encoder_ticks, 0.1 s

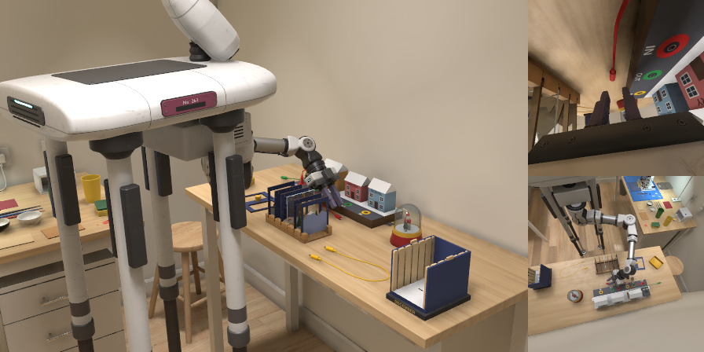R joints -70 89 101 96 49 65 -101, 723 47 53, -2 -69 -73, 100 -3 -1, 23. Torso joints 616. Base. Camera -664 -1158 787, 63 71 -33, 74 -67 -3
1253,3064,3197,3142,2600,2792,894,23,616,0,0,2048

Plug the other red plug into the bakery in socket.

1259,3046,3218,3139,2617,2768,898,23,616,0,0,2048
